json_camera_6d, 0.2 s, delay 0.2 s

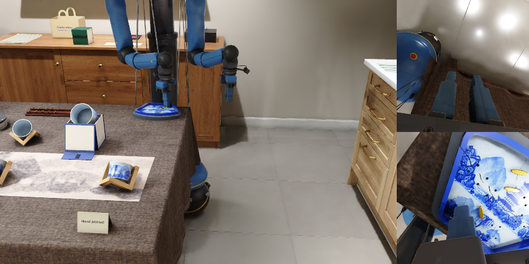R -159 -144 1948, 0 91 42, -64 32 -70, 0. L 151 -170 1920, 0 91 42, 13 42 -90, 22. Base. Camera 1515, 0 -91 -42
{"right": {"position": [-0.159, -0.144, 1.948], "rotation": [0.770, 0.272, -0.577, -0.638, 0.322, -0.700], "gripper": 0.000}, "left": {"position": [0.151, -0.170, 1.920], "rotation": [0.991, -0.051, 0.120, 0.130, 0.418, -0.899], "gripper": 0.022}, "base": [0.000, 0.000, 0.000]}

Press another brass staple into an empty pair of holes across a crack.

{"right": {"position": [-0.163, -0.135, 1.951], "rotation": [0.769, 0.271, -0.579, -0.639, 0.322, -0.699], "gripper": 0.000}, "left": {"position": [0.151, -0.170, 1.920], "rotation": [0.991, -0.051, 0.120, 0.130, 0.418, -0.899], "gripper": 0.022}, "base": [0.000, 0.000, 0.000]}
